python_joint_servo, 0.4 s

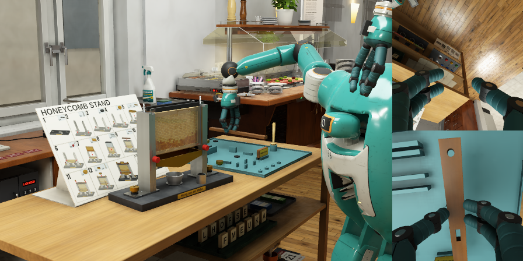R joints 94 140 -102 109 -76 75 -42, 178 -623 96, -1 -1 -100, -89 -45 1, 18, tips 0 -20 145, 12 15 147, -12 16 147. L joints 112 97 -56 109 -63 106 110, 376 324 365, 26 -10 -96, 44 90 3, 38, tips 0 28 146, 12 -27 146, -12 -27 147. Torso joints 470. Base. Camera 1136 1139 480, -41 -89 -19, -91 42 0
right.servo_j([1.637, 2.441, -1.787, 1.902, -1.327, 1.314, -0.733])
right.gripper.move(0.018)
right.move_thumb(0.000, -0.020, 0.145)
right.move_index(0.012, 0.015, 0.147)
right.move_middle(-0.012, 0.016, 0.147)
left.servo_j([1.963, 1.697, -0.970, 1.899, -1.094, 1.842, 1.918])
left.gripper.move(0.038)
left.move_thumb(0.000, 0.028, 0.146)
left.move_index(0.012, -0.027, 0.146)
left.move_middle(-0.012, -0.027, 0.147)
torso.move(0.470)
base.move(0.000, 0.000, 0.000)

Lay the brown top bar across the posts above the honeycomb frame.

right.servo_j([1.626, 2.255, -1.574, 1.898, -1.276, 1.451, -0.008])
right.gripper.move(0.004)
right.move_thumb(0.000, -0.002, 0.138)
right.move_index(0.012, 0.002, 0.141)
right.move_middle(-0.012, 0.002, 0.142)
left.servo_j([1.962, 1.697, -0.971, 1.899, -1.094, 1.840, 1.917])
